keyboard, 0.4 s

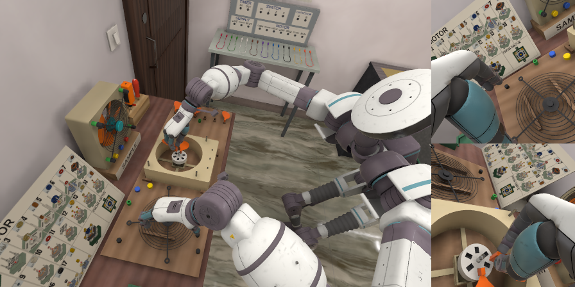R -88 751 645, -8 100 0, -71 -6 -70, 0, tips 21 47 153, 24 70 154, 9 55 79. L -52 680 274, 0 100 0, 98 0 -18, 119, tips 22 14 152, 30 -130 154, 6 -130 154. Base. Camera 1697, 8 74 66, 99 -11 0

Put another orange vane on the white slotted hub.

R> f5
